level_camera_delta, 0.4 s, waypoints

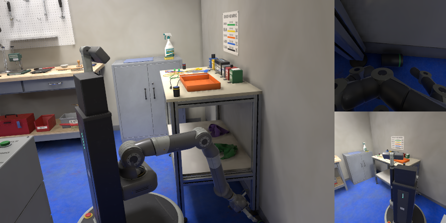R 445 1191 1507, 67 74 4, 8 -2 -100, 80, tips 0 -47 171, 30 -49 56, 0 57 178, -30 -50 54. Base. Camera 1274, -2 30 95, 100 8 0

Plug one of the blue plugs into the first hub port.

R547552501498500499499t500500500i500538472m500500500r500538470 B500500500
